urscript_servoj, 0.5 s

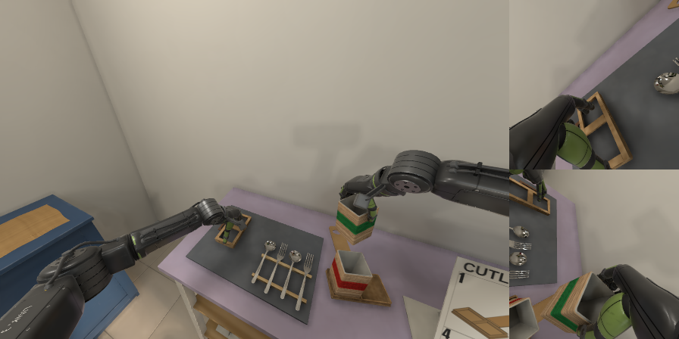R joints 122 61 -117 113 72 -62 27, 511 -292 267, 9 -31 -95, 92 40 -4, 68, tips 15 6 124, 21 88 125, 4 88 125, -12 88 122, -28 85 109. L joints 62 30 -74 83 43 -56 33, 602 105 60, 5 5 -100, -92 39 -3, 96, tips 15 12 123, 23 -106 124, 6 -106 125, -10 -40 67, -22 -38 60. Torso joints 459. Camera 114 2 632, 86 3 -51, 3 -100 0
servoj([2.1278, 1.0658, -2.0406, 1.9678, 1.2608, -1.0793, 0.4685]) # right
rq_move(76) # right
set_thumb([0.015, 0.006, 0.124]) # right
set_index([0.021, 0.088, 0.125]) # right
set_middle([0.004, 0.088, 0.125]) # right
set_ring([-0.012, 0.088, 0.122]) # right
set_little([-0.028, 0.085, 0.109]) # right
servoj([1.0904, 0.5230, -1.2920, 1.4425, 0.7480, -0.9795, 0.5795]) # left
rq_move(0) # left
set_thumb([0.015, 0.012, 0.123]) # left
set_index([0.023, -0.106, 0.124]) # left
set_middle([0.006, -0.106, 0.125]) # left
set_ring([-0.010, -0.040, 0.067]) # left
set_little([-0.022, -0.038, 0.060]) # left
set_torso([0.459])

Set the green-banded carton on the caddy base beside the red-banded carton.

servoj([2.0622, 1.3527, -2.1071, 2.0862, 1.0240, -1.1004, 0.7138]) # right
rq_move(115) # right
set_thumb([0.015, 0.025, 0.123]) # right
set_index([0.021, 0.079, 0.125]) # right
set_middle([0.004, 0.083, 0.124]) # right
set_ring([-0.012, 0.087, 0.122]) # right
set_little([-0.027, 0.085, 0.109]) # right
servoj([1.0909, 0.5234, -1.2916, 1.4403, 0.7503, -0.9782, 0.5770]) # left
set_ring([-0.010, -0.040, 0.066]) # left
set_little([-0.021, -0.038, 0.060]) # left
